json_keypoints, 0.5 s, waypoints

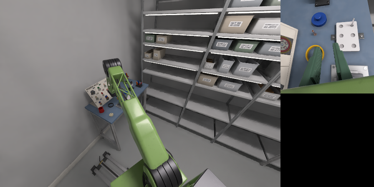R 1048 -201 103, 45 -57 -68, -78 -62 0, 25. Base. Camera 13 148 939, 66 -43 -61, -54 -84 0
{"arm": {"points": [993.2, -132.5, 185.2, 1065.4, -187.0, 103.1, 1029.9, -215.3, 103.2]}, "base": [0.0, 0.0, 0.000]}

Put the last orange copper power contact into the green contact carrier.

{"arm": {"points": [1084.8, -202.9, 140.1, 1169.8, -235.4, 58.6, 1143.7, -272.5, 58.8]}, "base": [-0.1, -0.1, 0.000]}
